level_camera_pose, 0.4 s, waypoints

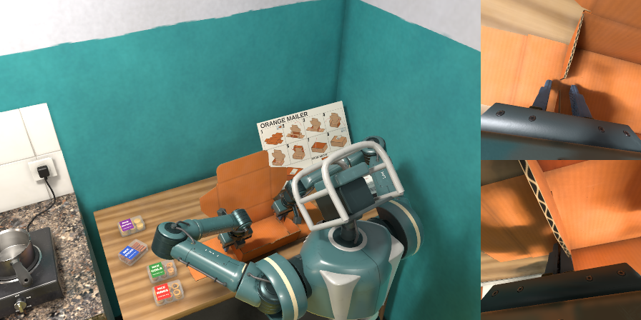R 120 1215 1312, -19 92 34, -87 0 -49, 2. L -72 1222 1169, -19 92 34, 88 0 47, 35. Base. Camera 1252, -2 58 81, 100 3 0
R530804578481592534413500451002 L482805542481592534588500547035 B500500500

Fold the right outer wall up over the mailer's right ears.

R530806579482593532412500452000 L480809546482593532588500548012 B499500500
